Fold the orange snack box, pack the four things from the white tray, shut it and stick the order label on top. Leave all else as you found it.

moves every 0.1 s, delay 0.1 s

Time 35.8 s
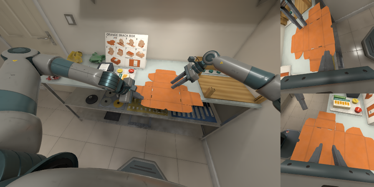C548 R558614375443582509514500599040e640561296 L504615346552579531487544411000e386546334 E510548

hold
hold
hold
R501500499 L500501500
hold
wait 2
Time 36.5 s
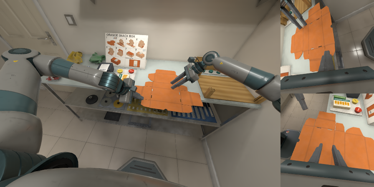C548 R558615375443582509514500599040e640561296 L504616346552579531487544411000e386547334 E510548

hold
R486512501500501500500 L513510486501502497500
R472525503 L526520473502503495500
R462534504500502500500 L536530462503505493500e530549514
R463535504 L540532461504505492500e533556513
R471531502 L541534468506505492500e537559509
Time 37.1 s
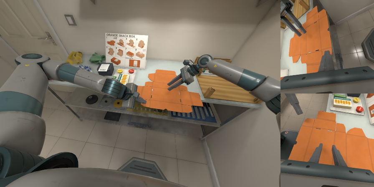C548 R552621376443582509515500599040e637564299 L510621340556577531486546412000e391555337 E510548

R480525501 L541535478507504493500e536560505
R489518499 L536532491508502495500e530551503
R495512500 L529527500507501496500e525539500
R498508499 L522522505507500498500e518535497
R499507499 L520519506506500498500e510548487
